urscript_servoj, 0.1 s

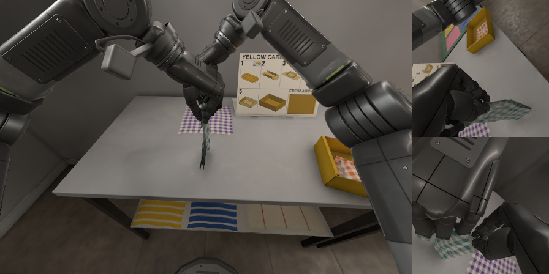R joints 111 13 -65 65 110 -89 -31, 525 29 1079, -1 0 -100, -3 100 0, 0, tips 15 40 124, 22 51 126, 5 50 125, -12 47 122, -28 49 109. L joints 116 32 -70 102 110 -76 -16, 436 18 1080, 20 1 -98, -2 100 0, 0, tips 14 -36 126, 23 -49 125, 4 -50 127, -13 -47 121, -27 -49 109. Torso joints 183. Base. Head 2 34. Camera 164 4 1270, 72 3 -69, 4 -100 -1
servoj([1.9347, 0.2244, -1.1378, 1.1368, 1.9268, -1.5486, -0.5492]) # right
rq_move(255) # right
set_thumb([0.015, 0.040, 0.124]) # right
set_index([0.022, 0.051, 0.126]) # right
set_middle([0.005, 0.050, 0.125]) # right
set_ring([-0.012, 0.047, 0.122]) # right
set_little([-0.028, 0.049, 0.109]) # right
servoj([2.0322, 0.5651, -1.2265, 1.7877, 1.9124, -1.3206, -0.2716]) # left
rq_move(255) # left
set_thumb([0.014, -0.036, 0.126]) # left
set_index([0.023, -0.049, 0.125]) # left
set_middle([0.004, -0.050, 0.127]) # left
set_ring([-0.013, -0.047, 0.121]) # left
set_little([-0.027, -0.049, 0.109]) # left
set_torso([0.183])
set_base([0.000, 0.000, 0.0000])
set_head([0.0364, 0.5944])

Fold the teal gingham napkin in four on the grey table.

servoj([1.8973, 0.2750, -1.1342, 1.1960, 1.9189, -1.5393, -0.5548]) # right
set_thumb([0.020, 0.074, 0.105]) # right
set_index([0.018, 0.027, 0.114]) # right
set_middle([0.005, 0.039, 0.119]) # right
set_little([-0.028, 0.050, 0.109]) # right
servoj([2.0162, 0.5316, -1.2493, 1.7999, 1.8739, -1.2924, -0.2418]) # left
rq_move(254) # left
set_thumb([0.017, -0.059, 0.117]) # left
set_index([0.020, -0.037, 0.120]) # left
set_middle([0.005, -0.042, 0.123]) # left
set_head([0.0335, 0.5944])
